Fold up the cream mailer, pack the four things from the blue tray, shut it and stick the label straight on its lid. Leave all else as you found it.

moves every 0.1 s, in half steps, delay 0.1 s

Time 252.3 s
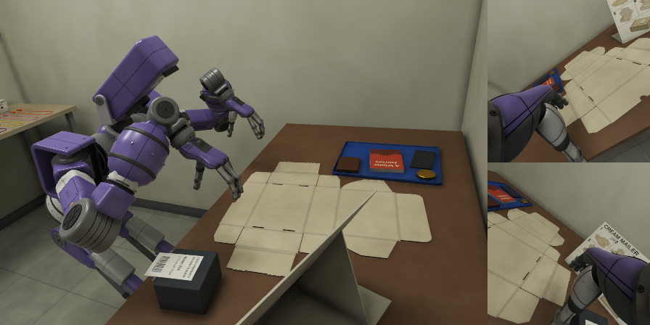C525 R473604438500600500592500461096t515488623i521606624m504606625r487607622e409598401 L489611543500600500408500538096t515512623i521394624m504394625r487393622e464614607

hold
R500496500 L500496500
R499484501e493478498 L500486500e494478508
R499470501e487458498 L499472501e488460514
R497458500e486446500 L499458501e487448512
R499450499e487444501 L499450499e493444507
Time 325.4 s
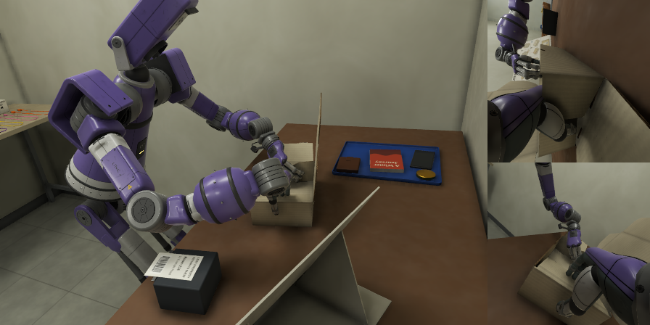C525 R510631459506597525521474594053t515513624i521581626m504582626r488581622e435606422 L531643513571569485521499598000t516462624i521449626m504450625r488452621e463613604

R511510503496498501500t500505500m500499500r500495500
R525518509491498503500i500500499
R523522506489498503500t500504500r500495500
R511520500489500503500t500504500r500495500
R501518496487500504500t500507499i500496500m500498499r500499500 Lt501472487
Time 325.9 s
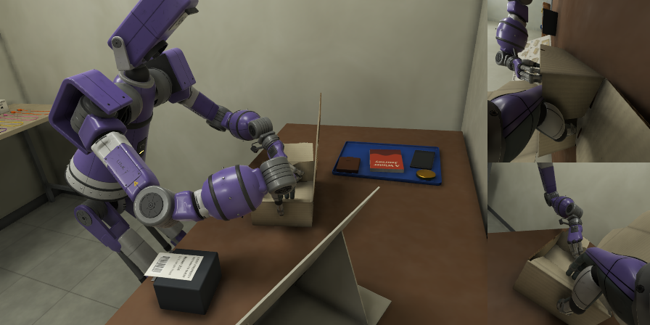C525 R513634460504598520519479596049t515517624i521581625m504582626r488576622e439605424 L531643513571569485521499598000t516462624i521449626m504450625r488452621e463613604

R500516494486500503500m500498499
R500516494486500503500t501506499i500495500m500497499r499499500
R499514496489502503500m500497500
R499512496489502503500i500496500r500498500
R499512496489500503500t500503500m500498500r500498500
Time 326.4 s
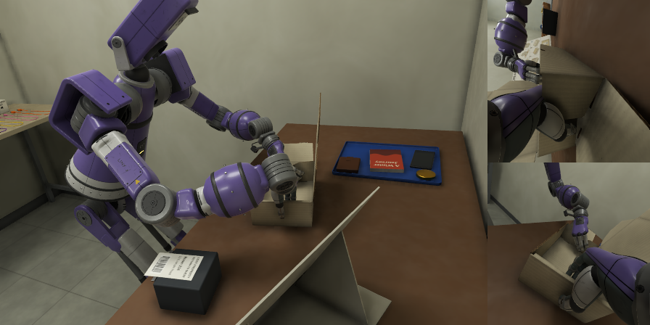C525 R513637458502600509520490597038t515524624i521577625m504578625r487575622e440604424 L531643513571569485521499598000t516462624i521449626m504450625r488452621e463613604

R500508494490500501500i500497500m500498500
R500506494493500501500t500503500i500497500m500498500
R499504493493500501500t500503500i500496500m500498500
R497504494494500503500t500503500m500498500
R499504496496500501500t500503499i500496499m500498500r500499500
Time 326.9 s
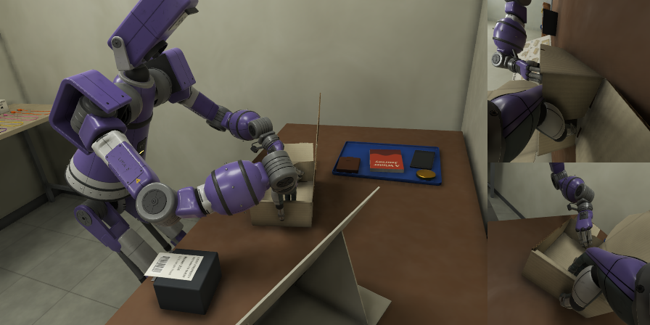C525 R513639457500600502520498598032t516527624i521574625m504575625r487573622e440604424 L531643513571569485521499598000t516462624i521449626m504450625r488452621e463613604

R499504496i500496499m500497500
R500502494497500500500t500503500i500496500
Rt500503500i500496500r500499500
R500498497t500504500i500495500m500498500
R500498497t500506499i499494499m500497500r500499500
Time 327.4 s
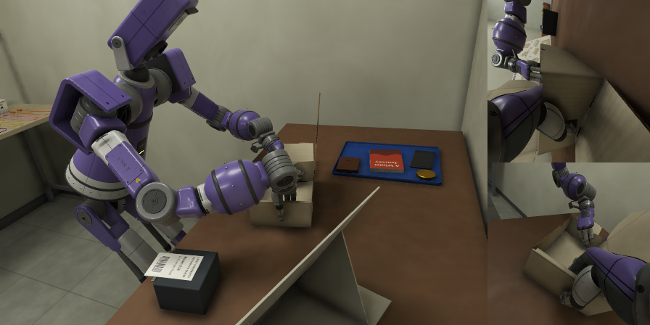C525 R513639456500600500520500598026t516531623i521572625m504572625r487572622e440603424 L531643513571569485521499598000t516462624i521449626m504450625r488452621e463613604

Rt500507498i499493498m500496499r500498500
R500498497t500508498i500492498m500495499 Lr500501500
Rt501508498i500492499r500498500
R500496500t501509498r500498500
Rt501510497i500491498m500496499
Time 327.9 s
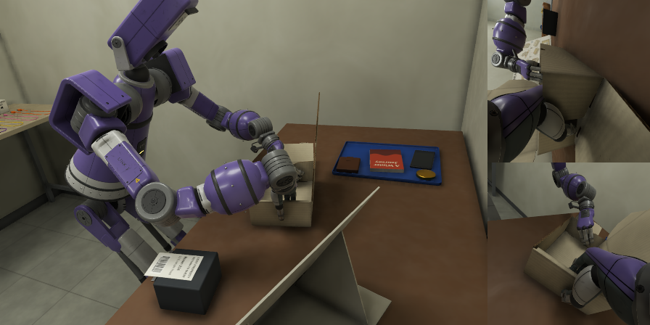C525 R513639455500600500520500598020t516534623i521568625m504569625r487569621e440603423 L531643513571569485521499598000t515462624i521449626m504450625r488451621e463613604

Rt501512496i500490498m500495499r500498500
Rt501513495i500489497r500498499
Rt501515495r500497499
Rt501516494i499489497m500495499
Rt501517494i499489497r500499500 Lr500502499
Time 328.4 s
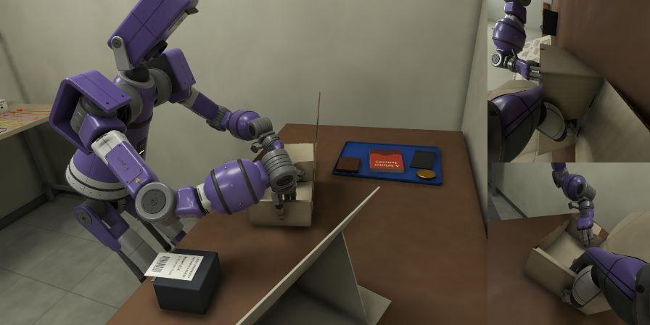C525 R513639455500600500520500598018t516534623i521567625m504567625r487567621e440603423 L531643513571569485521499598000t515462624i521449626m504450625r488451621e463613604

Rt501518494i499488497m501495499 Lt501471487
Rt501519492i499487496m501494498r500498500
Rt502521492i500486496
hold
Rt502523491i500485496m500493498r501497499
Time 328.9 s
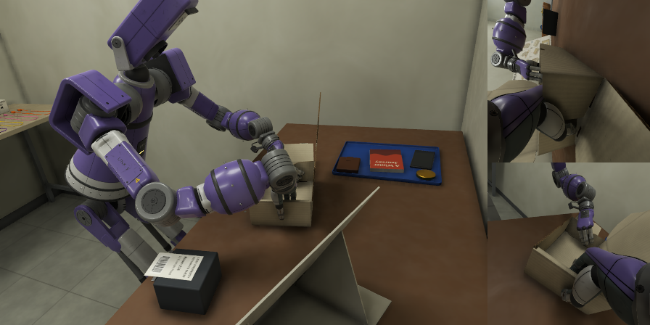C525 R513639455500600500520500598016t516535623i521566625m504566625r487566621e440603423 L531643513571569485521499598000t515462624i521449626m504450625r488451621e463613604

Rt502524490m500493498
Rt502525489i499485495m500493498
hold
hold
R501498501
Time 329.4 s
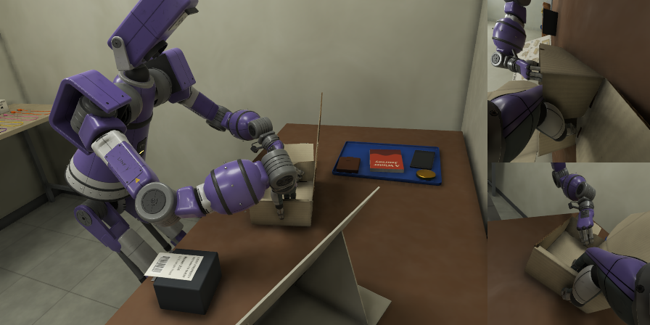C525 R513639455500600500520500598011t516538623i521563624m504564624r488564620e440603423 L531643513571569485521499598000t515462624i521449626m504450625r488451621e463613604

hold
hold
hold
R500498503
R500496503 Lt500471486
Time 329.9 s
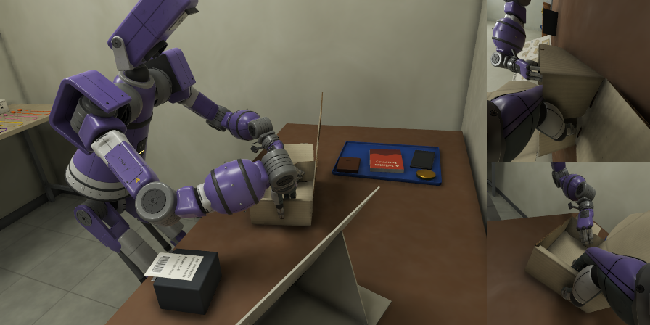C525 R513638455500600500520500598010t516538622i521563624m504564624r488564620e440603423 L531643513571569485521499598000t515462624i521449626m504450625r488452621e463613604

hold
hold
hold
R501498501
R501496501
Ri499486496m500494498
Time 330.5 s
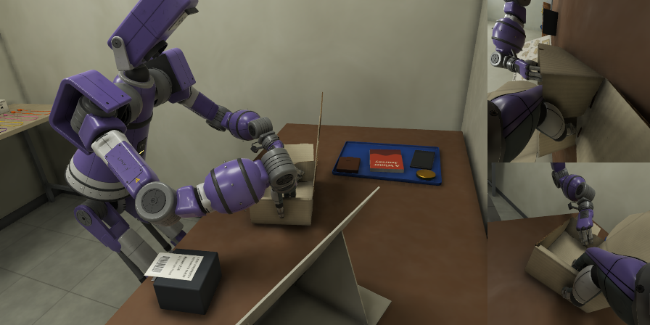C525 R513638455500600500520500598009t516539622i521563624m504563624r488564620e440603423 L531643513571569485521499598000t515462624i521449626m504450625r488452621e463613604

hold
hold
hold
Rt503523490i499486495m500494498r500499500
hold
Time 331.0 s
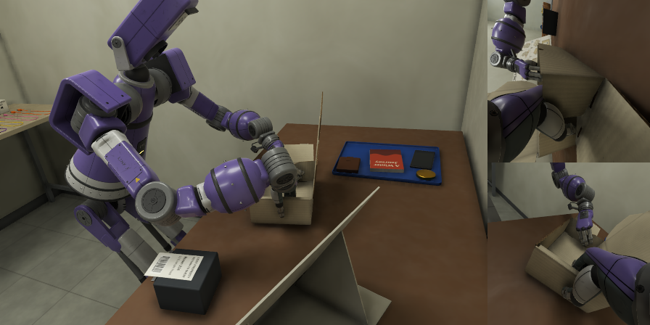C525 R513637455500600500520500598008t516539622i521562625m504562624r488563620e440603423 L531643513571569485521499598000t515462624i521449626m504450625r488452621e463613604

R500506503
R500514503
R500518503
R500518503
R500518503
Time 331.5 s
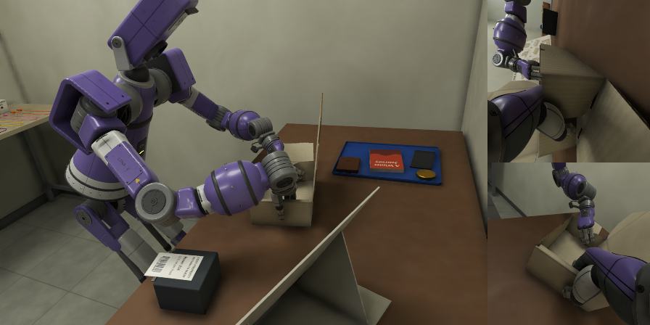C525 R513640455500600500520500598005t516540622i521560624m504561624r488563620e440603424 L531643513571569485521499598000t515462624i521449626m504450625r488452621e463613604

R500526503
R500532503
R499534501
R499528501
hold
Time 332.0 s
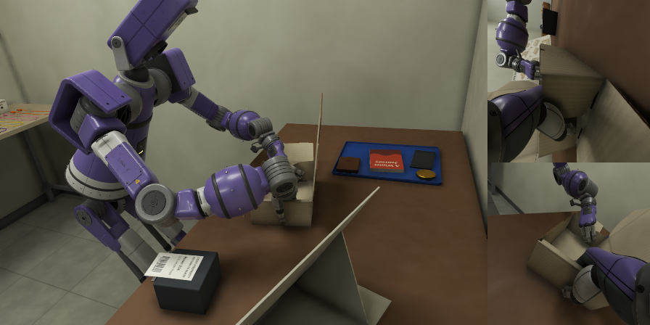C525 R513643455500600500520500598004t516541622i521560624m504560623r488563620e440604424 L531643513571569486521499598000t515462624i521449626m504450625r488452621e463613604

Lr500501500
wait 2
L500504497499502499500
L500506497499502501500
L501508499501502504500
L501510499501500504500
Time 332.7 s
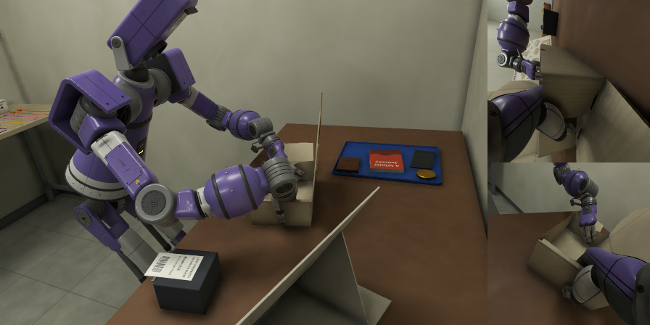C525 R513643455501600500520500598004t516541622i521560624m504560623r488563620e440604424 L531644513570570485521499598000t515462624i521449626m504450625r487452621e464613604

L500510497500500503500
hold
hold
R499516504500500497500 L501508499
R496518504497500489500
